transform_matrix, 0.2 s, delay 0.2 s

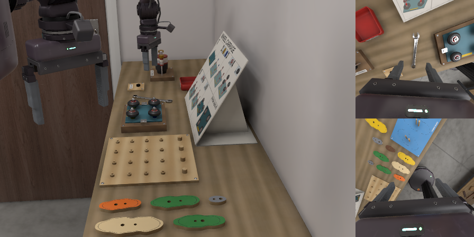R 373 -260 312, 0 0 -100, -74 -68 0, 110. L 408 623 135, 1 0 -100, -33 -94 0, 60. Base. Camera 589 -913 571, -5 92 -39, 100 4 -2
right matrix: 0.677 -0.736 -0.002 0.373 -0.736 -0.677 -0.005 -0.260 0.002 0.005 -1.000 0.312; gripper: 0.110
left matrix: 0.942 -0.335 0.005 0.408 -0.335 -0.942 0.000 0.623 0.005 -0.002 -1.000 0.135; gripper: 0.060
base: 0.000 0.000 0.000

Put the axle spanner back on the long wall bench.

right matrix: 0.677 -0.736 -0.002 0.373 -0.736 -0.677 -0.004 -0.260 0.002 0.004 -1.000 0.312
left matrix: 0.943 -0.334 0.001 0.408 -0.334 -0.943 -0.001 0.623 0.002 0.001 -1.000 0.155
